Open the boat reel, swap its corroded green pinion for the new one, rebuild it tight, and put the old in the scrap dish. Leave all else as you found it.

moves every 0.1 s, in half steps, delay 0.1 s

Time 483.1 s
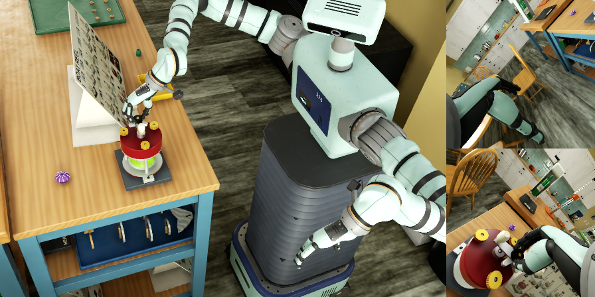C547 R461750510500600500403500475014t505528603i520552604m504557605e496697591 L572735395500600501592500540081t513510603i518411604m503410605e659723408

Rt514527488i498489496m501484494
Rt514522491i498492497m501488495
R502496504500500500500t514516494i498495498m499490496
R502498504i497494498
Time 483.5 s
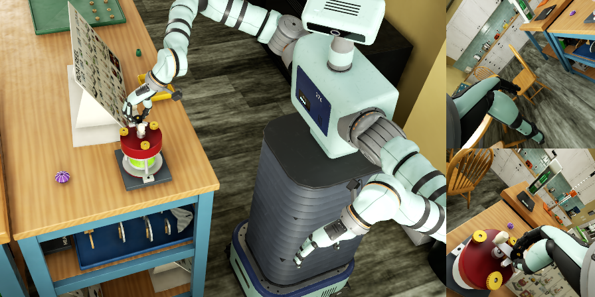C547 R461750510500600500403500475015t507527603i521553605m505557605e496697591 L571734396500600500592500540081t513510603i518411604m503410605e659723408

Rt513517494
Rt513517494i497492497
hold
Rt512516495m500491497
R501496502500502500500t506508498i499496499m500496499
R500496504500506500500t499500500i501500500m500500501
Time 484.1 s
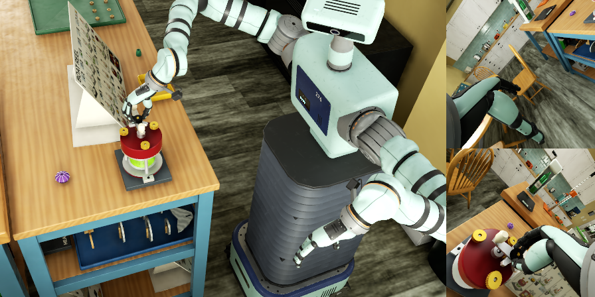C547 R461750511500600500403500475017t509527604i520555605m505557605e496697591 L571734396500600500592500540081t513510603i518411604m503410605e659723408

R500496504t499500500i500501500m500501500
Rt500499500i500502500m500502500
R502476504t501498500i500502500m500503499
R500446504500498500500t501500500i500501500m500501500
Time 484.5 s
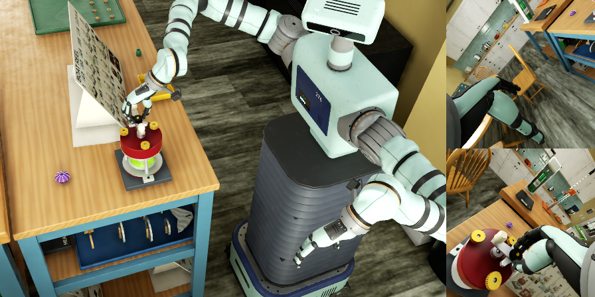C547 R461749511500600500403500477020t507525604i521557605m505559605e496696590 L571734396500600500592500540081t513510603i518411604m503410605e659723408

R498438526500496500500t501496500i500501500m500501500
R494454562500496500500t503496500i499501500m500499500
R490484593500496500500
R486516613499494498500t503498501
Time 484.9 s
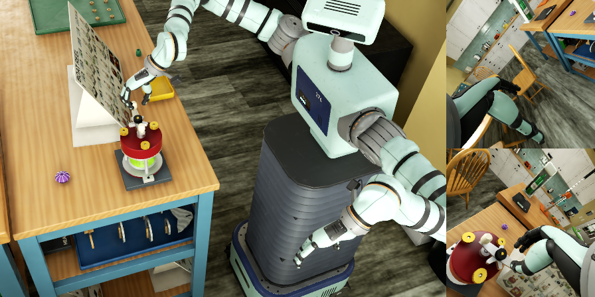C547 R460739517500600500403500475024t509522604i521558605m505560605e499693597 L572734395500600501592500540081t513510603i518411604m503410605e659723408

R483532619499494498500t502499501
R483538619500494500500
R487538617500494500500t501500500
R487536617500494500500
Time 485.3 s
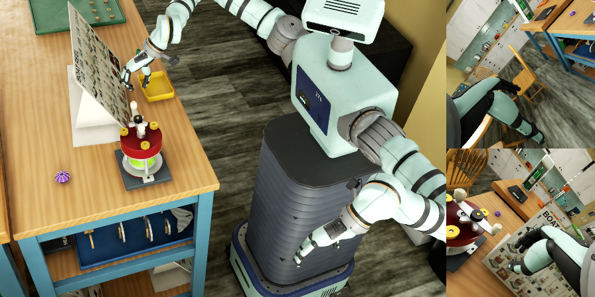C547 R456746546500600499405500470026t512520605i520558605m505559605e510699624 L571734396500600500592500540081t513510603i518411604m503410605e659723408

R486536616502494499500
R486538616502494499500
R485538618500494500500
R485538618500494500500
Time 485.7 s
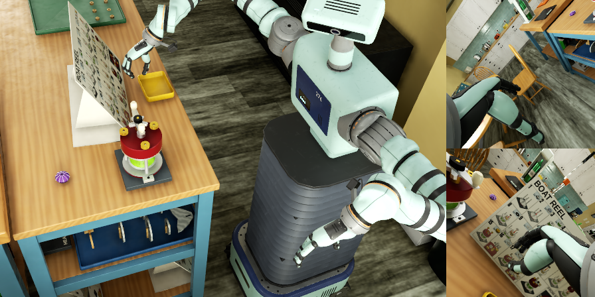C547 R453755571500600500406500465026t512520604i520558605m505559605e523700638 L571734396500600500592500540081t513510603i518411604m503410605e659723408

R487536617500492500500
R485536618500492500500
R484538617503494501500
R486536616503494501500
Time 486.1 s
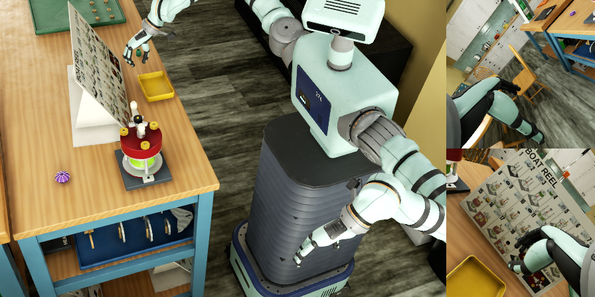C547 R449764598500600499408500460026t512520604i520558605m505559605e532700643 L571734396500600500592500540081t513510603i518411604m503410605e659723408

R487536617500494500500
R486536616500492500500
R486534608503492501500
R488532599503494501500
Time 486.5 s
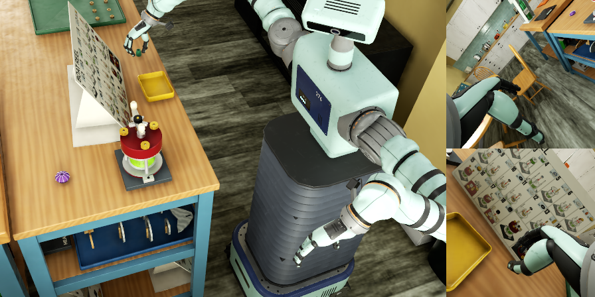C547 R446773624501600499410500456026t512520604i520558605m505559605e532702644 L571734396500600500592500540081t513510603i518411604m503410605e659723408

R491524579501496502500
R495516555501496502500
R495510539e488522499
R497510533500498500500e498534505
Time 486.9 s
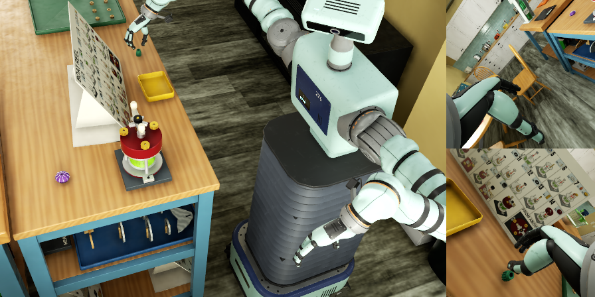C547 R443778639500600500412500453026t512520604i520558605m505559605e529706643 L571734396500600500592500540081t513510603i518411604m503410605e659723408

R498510535500498500500e497538506
R500508534e497530504
R500504518e499520503
hold
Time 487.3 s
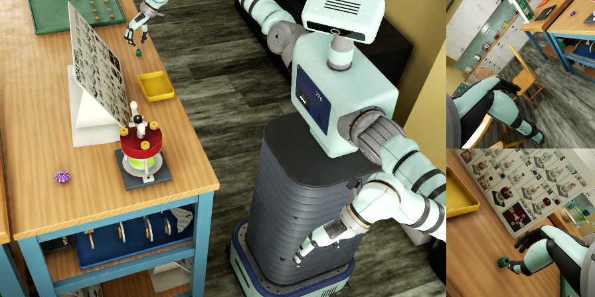C547 R443781646500600500412500452026t512520604i520558605m505559605e528713644 L571734396500600500592500540081t513510603i518411604m503410605e659723408

hold
R503496501
R503496501
hold
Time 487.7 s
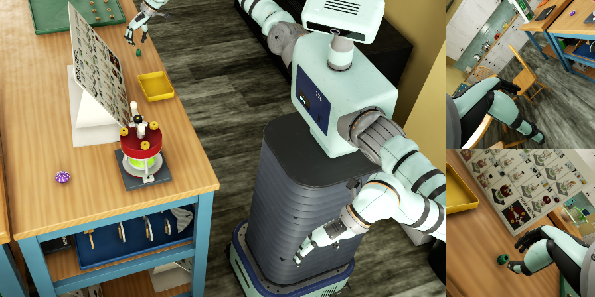C547 R443781647500600500412500452026t512520604i520558605m505559605e528713645 L571734396500600500592500540081t513510603i518411604m503410605e659723408

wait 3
R503496496
hold
hold
R503514496
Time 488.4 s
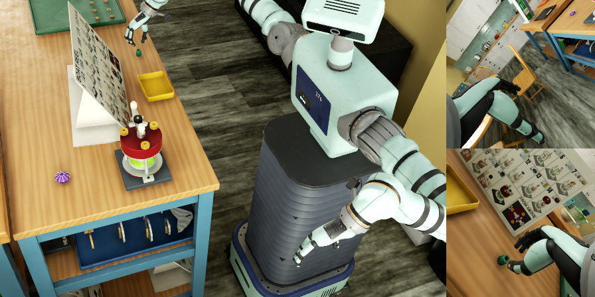C547 R443781646500600500412500452026t512520604i520558605m505559605e529713645 L571734396500600500592500540081t513510603i518411604m503410605e659723408

R503532494e497528504
R503534496e500534504
R503528501t500503500i500498500m501498500e500530504
R503518501t500505500i500492500m501492500
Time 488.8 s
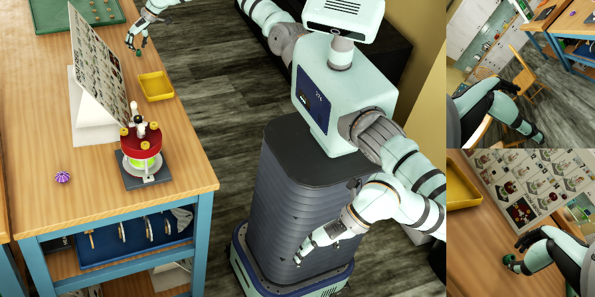C547 R443787645500600500412500452026t512520604i520558605m505559605e528717645 L571734396500600500592500540081t513510603i518411604m503410605e659723408

R503510501i500490500m500490500
R502502499t500504500i500495500m500495500
Rt500504500i500496500m500496500
Rt500504500
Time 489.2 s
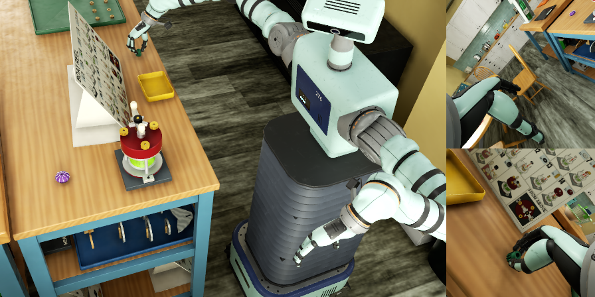C547 R443790645500600500412500452013t512525604i520550605m505551605e528720645 L571734396500600500592500540081t513510603i518411604m503410605e659723408

Rt500501500i500499500m500499500
Rt501504498i499498499m500497498
Rt501509497i499496498m499495497
Rt501512496i499495498m499494497
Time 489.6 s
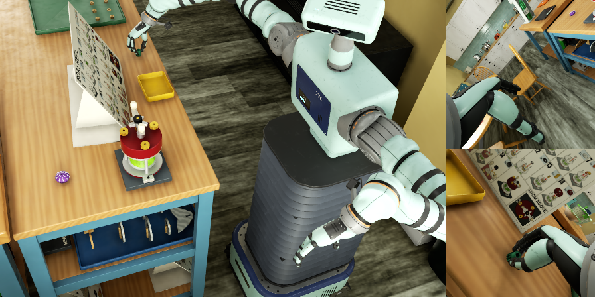C547 R443790645500600500412500452010t513526604i520549605m506550605e528720645 L571734396500600500592500540081t513510603i518411604m503410605e659723408

Rt501509497i499497499m500496498
R503492501t500507498
R503468501
R504442495i500497499
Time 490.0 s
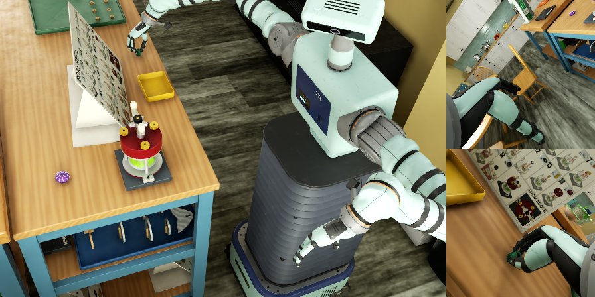C547 R443789645500600500412500452009t513528604i519548605m506550605e529718645 L571734396500600500592500540081t513510603i518411604m503410605e659723408

R514430470500508500500
R526434441500516500500
R539456419500522500500t500508498m499495498
R546480406500526500500t500509498i499496499m499494498
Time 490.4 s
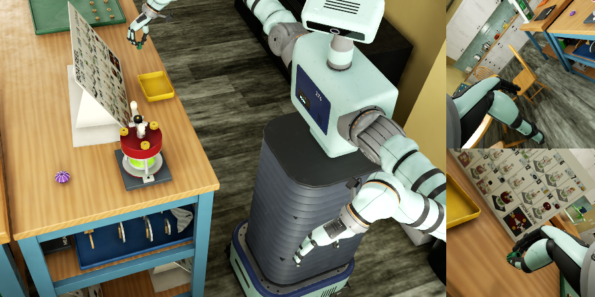C547 R446776637500600500408500460009t513528604i520548605m506550605e534701645 L571734396500600500592500540081t513510603i518411604m503410605e659723408

R544492403500528500500t500510497
R542496404497526499500e502448474
R540498412497522499500t500511496i499495498m500493497
R537498420497520499500t500511497
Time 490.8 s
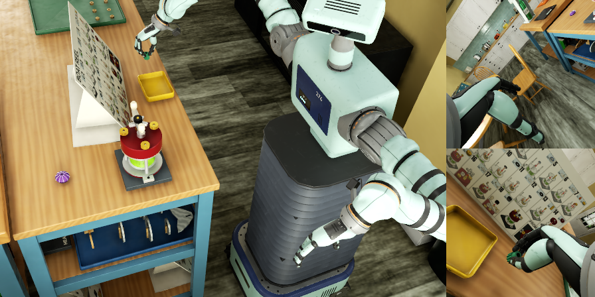C547 R456775615500600501402501479008t513528604i520548605m505550605e536689639 L571734396500600500592500540081t513510603i518411604m503410605e659723408

R529496433498518501500
R524496447498516501500
R518496461498512501500
R513496473498508501500
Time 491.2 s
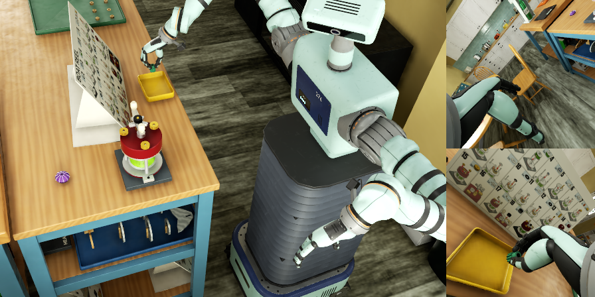C547 R462774601500600500400500491008t512528604i520547605m506550605e535690640 L571734396500600500592500540081t513510603i518411604m503410605e659723408

R509498486
R504498495t501507498i500499500m499494498
hold
R503498501
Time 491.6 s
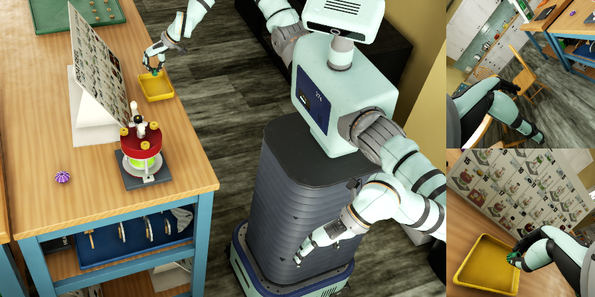C547 R463775598500600500400500494008t512528604i520548605m505550605e535692641 L571734396500600500592500540081t513510603i518411604m503410605e659723408

Ri499497499
hold
R503496501500502500500
hold
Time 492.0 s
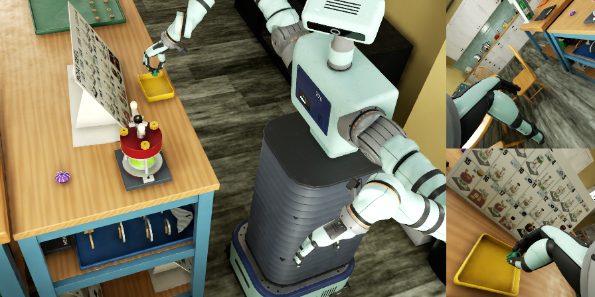C547 R463775598500600500400500494008t513528604i520548605m505550606e535692641 L571734396500600500592500540081t513510603i518411604m503410605e659723408

hold
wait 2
R502498504
hold
hold
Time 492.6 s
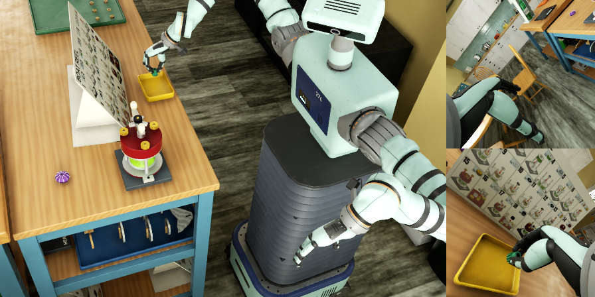C547 R463775598500600500400500495008t513528604i520548605m505550606e535692641 L571734396500600500592500540081t513510603i518411604m503410605e659723408

hold
R504518503
R505542502
R505550502
R504546503t499507497i500498499
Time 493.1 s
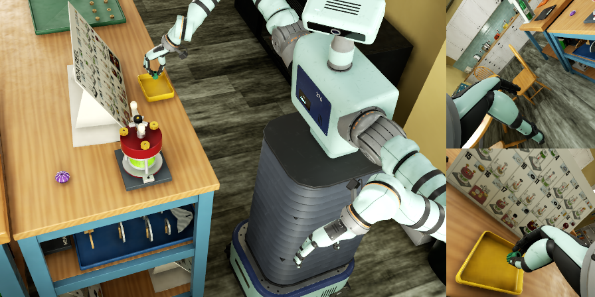C547 R463781598500600500400500495008t513528604i520548605m505550606e534704646 L571734396500600500592500540081t513510603i518411604m503410605e659723408

R503536501
R503526501
R502512499
Rt500506499m500496498
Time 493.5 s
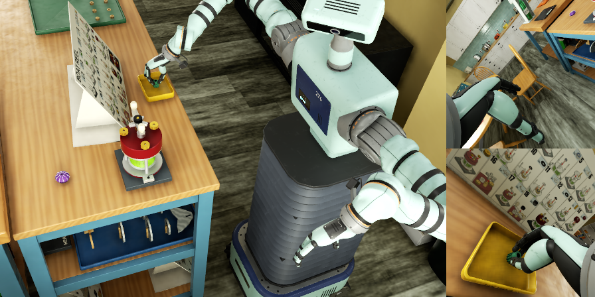C547 R463789598500600500400500495008t512528604i520548605m505550606e534714648 L571734396500600500592500540081t513510603i518411604m503410605e659723408

R503498501t500502500i500499500m500499499
R503498501500502500500t500499500i500501500m500501500
Rt500499500i500502500m500501500
Rt500498500i500503500m500502500
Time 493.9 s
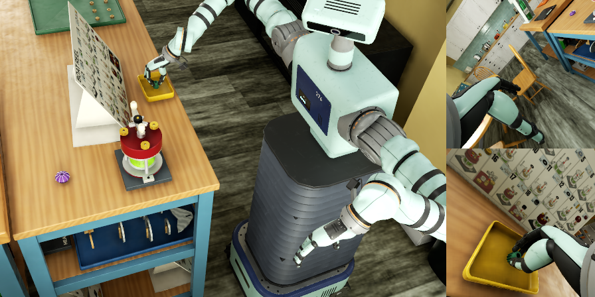C547 R464789598500600500400500495011t512526604i520548605m505550605e534714648 L571734396500600500592500540081t513510603i518411604m503410605e659723408

Rt500498500i500503500m500503500
Rt500495500i500507500m500507500
Ri500507500
R502480504t501497500
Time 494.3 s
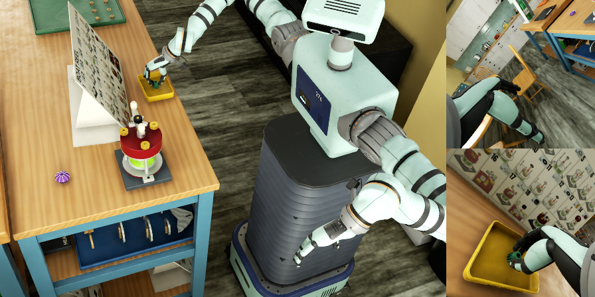C547 R463789598500600500400500496019t512523604i520553605m505555605e534714648 L571734396500600500592500540081t513510603i518411604m503410605e659723408

R502448504
R504420503500494500500t501496501i500505501m500504500
R505402506502486499500t500490501i500510501m500510500e511334426
R506396512501478497500t500485500i500515500m500514500e529354422
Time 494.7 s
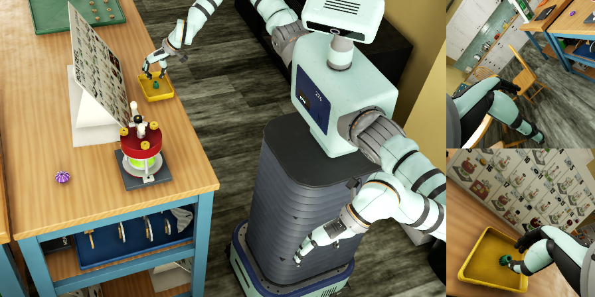C547 R463779599500600500400500494025t513520604i520558605m505559605e534696643 L571734396500600500592500540081t513510603i518411604m503410605e659723408

R503392519500474500500t500482500i500517500m500517500e547400451
R501400520499476503500t500481500i500518500m500518500e554462499
R501418520498478501500t500482499i500517499m500518500e550504531
R503438514499480498500
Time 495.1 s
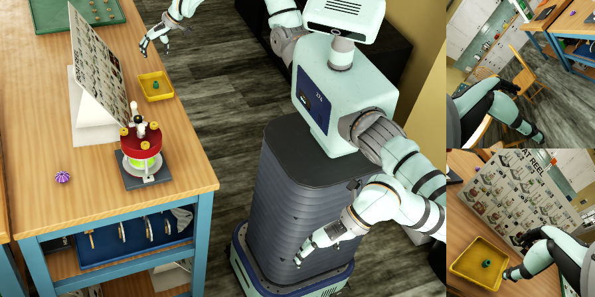C547 R464757602499600500403499477064t513501605i520578606m505577606e544674633 L572734395500600500592500540081t513510603i518411604m503410605e659723408

R503452510499484498500
R503468505499488498500i499502499
hold
Rt500499500i500501500
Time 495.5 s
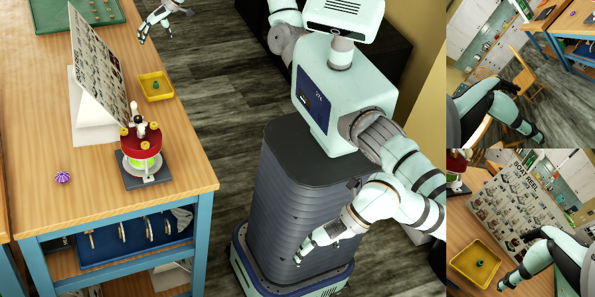C547 R464746604500600499407500464081t513490603i520589604m505589606e550677639 L571734396500600500592500540081t513510603i518411604m503410605e659723408

hold
hold
hold
hold
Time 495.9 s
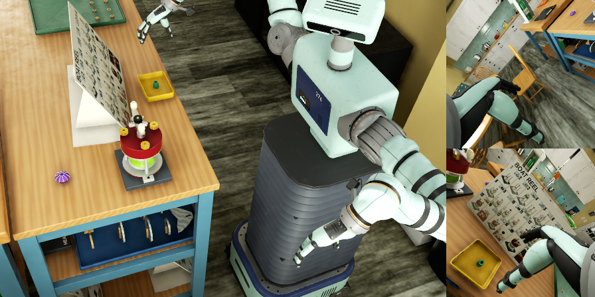C547 R464746604500600499407500464081t513489603i520590604m505589606e550677639 L571734396500600500592500540081t513510603i518411604m503410605e659723408

hold
hold
hold
hold
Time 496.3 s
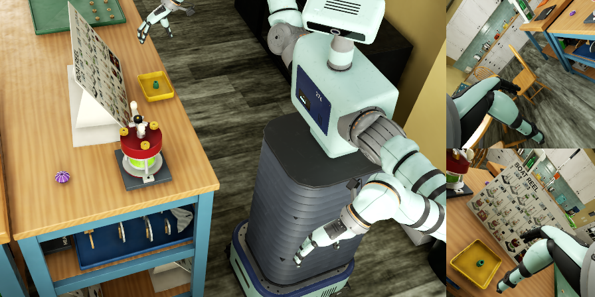C547 R464746604500600499407500464081t513489603i520589604m505589606e550677639 L571734396500600500592500540081t513510603i518411604m503410605e659723408

hold
hold
hold
hold
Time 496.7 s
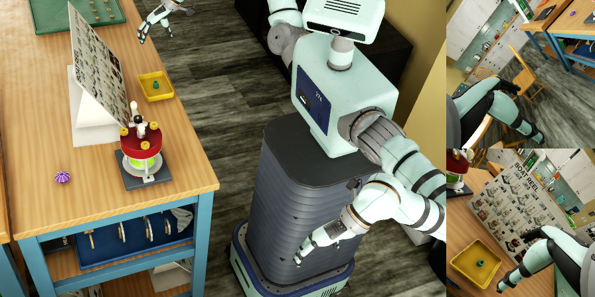C547 R464746604500600499407500464081t513489603i520589604m505589606e550677639 L571734396500600500592500540081t513510603i518411604m503410605e659723408

done
